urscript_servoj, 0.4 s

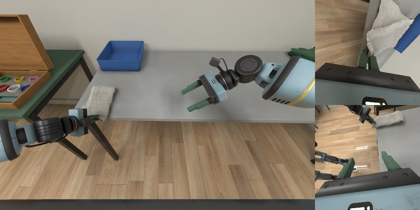R joints 109 50 -89 96 136 -56 -69, 511 -115 184, -10 82 -56, 99 12 1, 80. L joints 96 70 -101 115 -156 30 -14, 541 306 23, 70 -26 -66, 69 0 72, 6. Torso joints 414. Base. Head 0 49. Camera 188 0 519, 66 0 -75, 0 -100 0
servoj([1.9086, 0.8707, -1.5511, 1.6758, 2.3716, -0.9768, -1.2013]) # right
rq_move(70) # right
servoj([1.6769, 1.2164, -1.7622, 1.9996, -2.7201, 0.5312, -0.2388]) # left
rq_move(240) # left
set_torso([0.414])
set_base([0.000, 0.000, 0.0000])
set_head([-0.0007, 0.8476])

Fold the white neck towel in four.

servoj([1.6974, 1.2239, -1.7635, 2.0095, -2.6869, 0.5384, -0.2630]) # left
rq_move(239) # left
set_base([0.000, 0.000, 0.0001])
set_head([-0.0007, 0.8450])
